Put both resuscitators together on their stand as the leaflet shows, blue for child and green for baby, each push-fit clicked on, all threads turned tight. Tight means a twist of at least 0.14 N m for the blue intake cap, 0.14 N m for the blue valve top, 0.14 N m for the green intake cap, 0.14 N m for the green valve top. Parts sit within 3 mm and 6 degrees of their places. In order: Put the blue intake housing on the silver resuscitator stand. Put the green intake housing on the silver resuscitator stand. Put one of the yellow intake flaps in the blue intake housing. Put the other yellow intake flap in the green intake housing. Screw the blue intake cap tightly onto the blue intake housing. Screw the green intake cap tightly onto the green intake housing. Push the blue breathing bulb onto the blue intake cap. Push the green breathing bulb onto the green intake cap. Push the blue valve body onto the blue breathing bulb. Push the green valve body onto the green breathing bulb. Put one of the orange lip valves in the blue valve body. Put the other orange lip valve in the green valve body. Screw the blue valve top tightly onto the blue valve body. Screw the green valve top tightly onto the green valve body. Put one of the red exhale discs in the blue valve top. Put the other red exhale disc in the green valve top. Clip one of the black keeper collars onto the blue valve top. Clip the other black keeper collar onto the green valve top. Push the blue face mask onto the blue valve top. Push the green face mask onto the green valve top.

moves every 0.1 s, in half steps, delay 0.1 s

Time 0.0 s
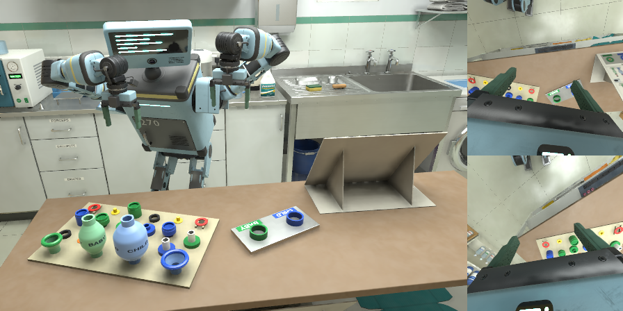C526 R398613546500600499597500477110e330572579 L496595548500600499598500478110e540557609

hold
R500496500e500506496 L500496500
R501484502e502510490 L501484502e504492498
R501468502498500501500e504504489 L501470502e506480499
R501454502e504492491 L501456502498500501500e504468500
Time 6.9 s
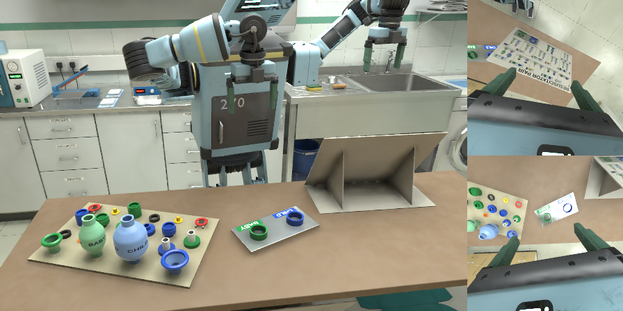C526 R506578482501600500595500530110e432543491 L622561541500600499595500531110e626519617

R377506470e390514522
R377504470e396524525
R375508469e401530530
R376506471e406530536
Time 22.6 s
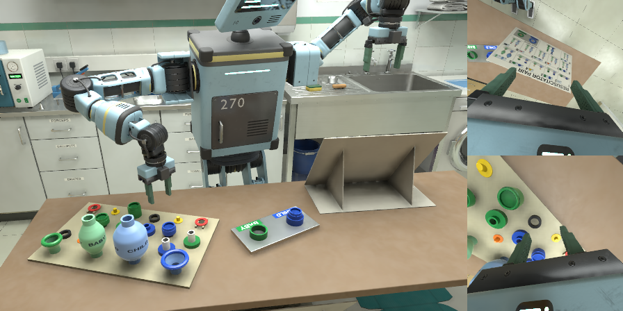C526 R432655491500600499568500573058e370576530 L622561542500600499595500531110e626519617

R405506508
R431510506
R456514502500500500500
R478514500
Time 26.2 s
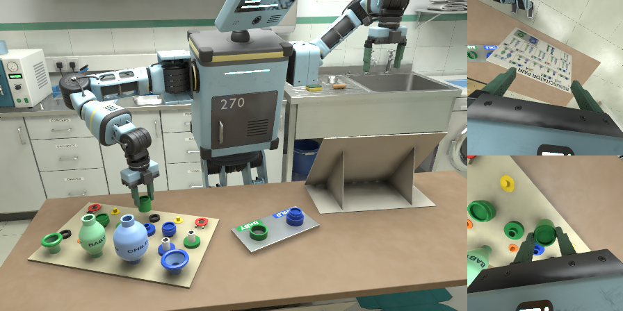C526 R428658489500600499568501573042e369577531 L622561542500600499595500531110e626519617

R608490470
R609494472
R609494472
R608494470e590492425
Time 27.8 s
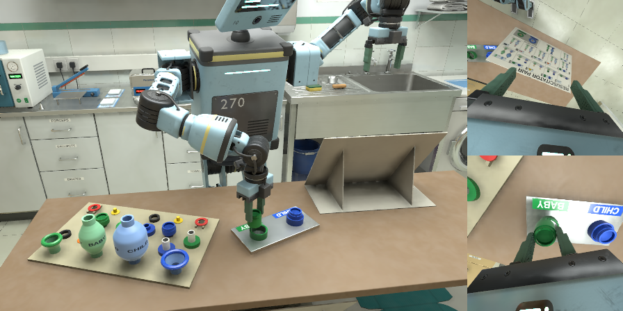C526 R516656464500600500568500573042e447578485 L622562541500600500595500531110e626519617

R505510497
hold
hold
hold
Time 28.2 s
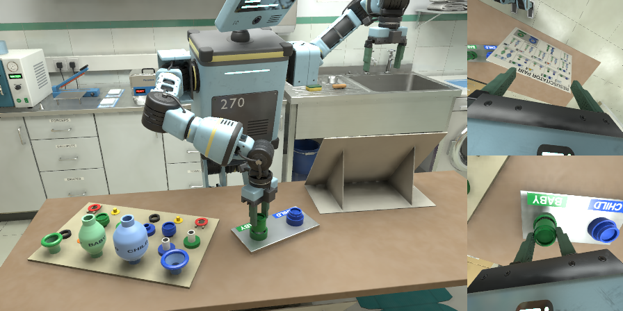C526 R518658463500600500568500573042e448579485 L622561541500600499595500531110e626519617

R498500501
R498502501
R498504501
R499506503
R499506503
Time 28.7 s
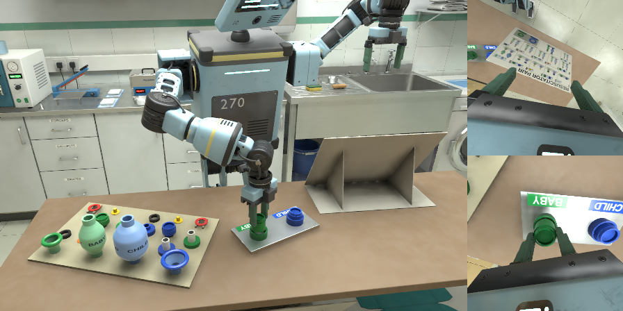C526 R517659463500600500568500573042e448579485 L622561541500600499595500531110e626519617

R500506500
R500508500
R500510500
R500512500
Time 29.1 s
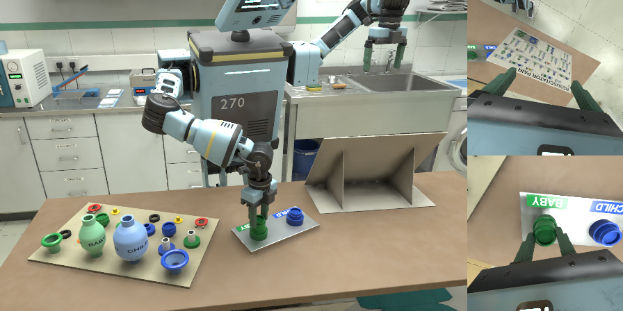C526 R517660463500600499568500573042e448580485 L622561541500600499595500531110e626519617

R500514500
R500512500
R498510501
R498510501
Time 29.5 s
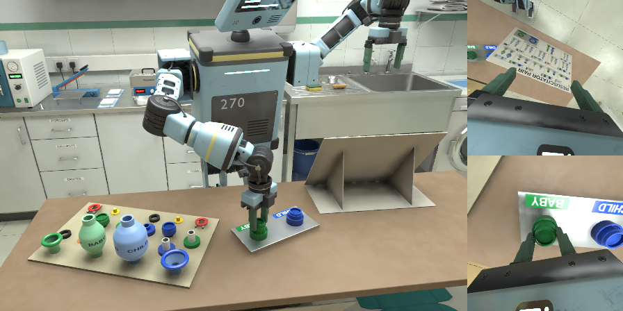C526 R517663463500600499568500573042e448582485 L622561541500600500595500531110e626519617

R498510501
R500510500
R500508500
hold
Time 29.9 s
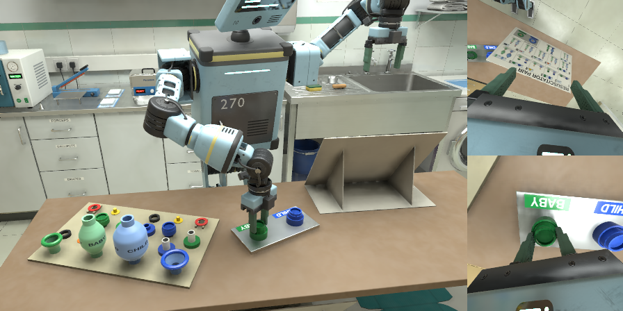C526 R517665463500600500568500573042e449583485 L622561541500600499595500531110e626519617

hold
hold
R498502501500500500516
R498500501
hold
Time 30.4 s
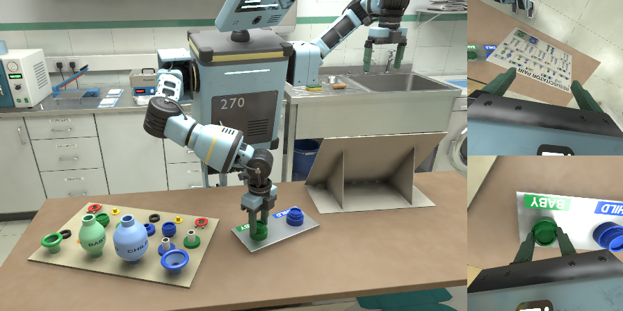C526 R517665464500600500568500573056e449583485 L622562541500600500595500531110e626519617

R502498499
hold
hold
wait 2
R500480500
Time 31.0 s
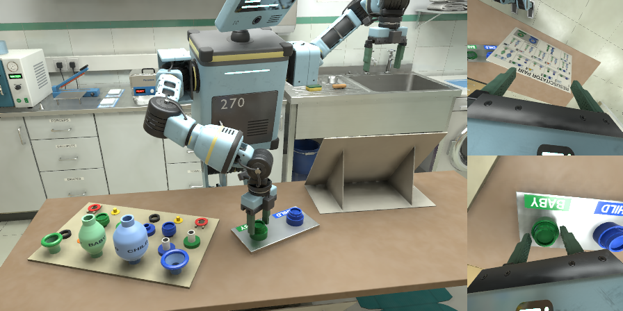C526 R517665463500600500568500573058e449583485 L622561541500600499595500531110e626519617

R496460502
R478458505
R454472515e450472498
R426486522
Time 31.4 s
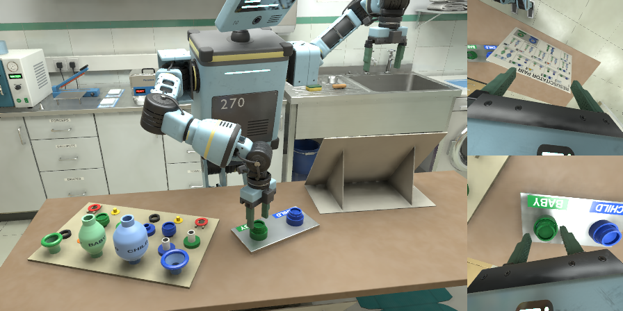C526 R516659464500600499568500573058e446580485 L622561542500600499595500531110e626519617

R404496528500500500469
R391506533
R387506533
R383510534e393492532
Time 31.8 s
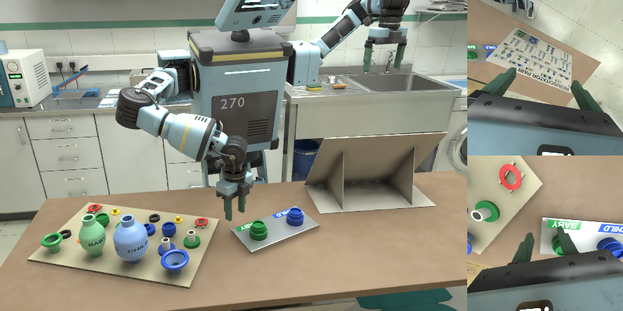C526 R494657471500600499568501573032e420576488 L622562541500600499595500531110e626519617

R386512535e396492539
R389512534e400498546
R393514532e404502553
R405514530e420506554
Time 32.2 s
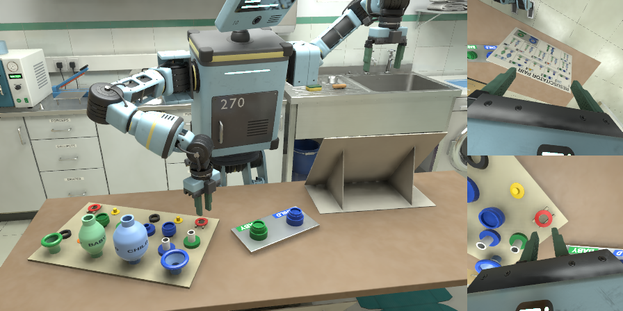C526 R469660479500600499568500573027e398575498 L622562541500600500595500531110e626519617

R422514524e435504549
R446516516e459504534
R465518511
R482512505
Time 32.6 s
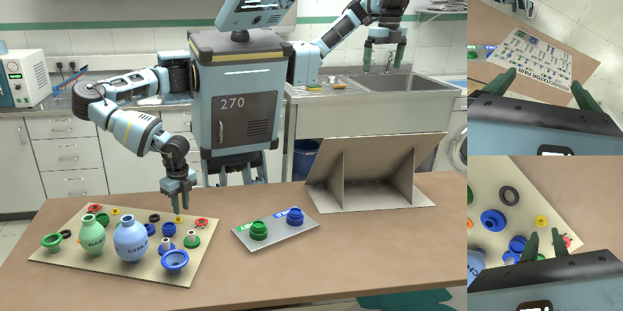C526 R454663483500600499568500573027e388576507 L622561542500600499595500531110e626519617

R492508502
R497504499
hold
hold
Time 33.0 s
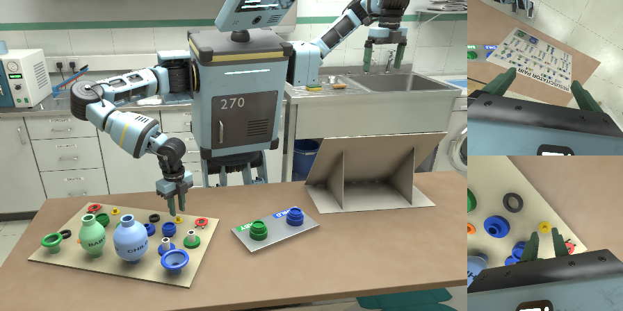C526 R453665484500600499568500573027e387577507 L622561541500600499595500531110e626519617

hold
R500512500
R500524500
R500526500
